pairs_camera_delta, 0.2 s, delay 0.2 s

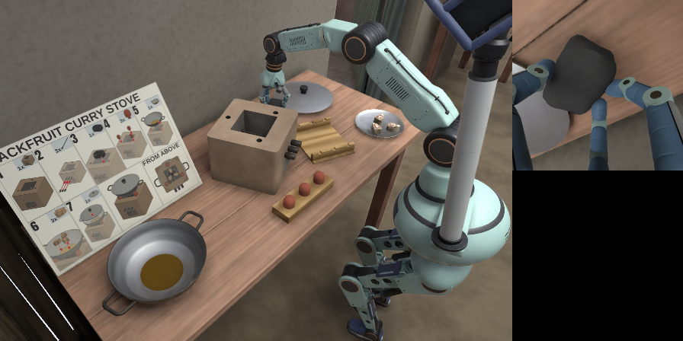R 53 -270 1531, -8 72 69, -96 -24 14, 43, tips 0 -56 147, 12 11 145, -13 10 144. Base. Camera 899, 0 -74 -68

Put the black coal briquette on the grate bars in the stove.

position x=-13 y=-18 z=-88 rotation rx=+0.1 ry=+0.7 rz=+0.8 grip=-15 thumb thumb_x=+0 thumb_y=+17 thumb_z=-1 index index_x=-3 index_y=-14 index_z=-5 middle middle_x=+2 middle_y=-10 middle_z=-3 | base forward=+0 left=+0 turn_left=+0.0
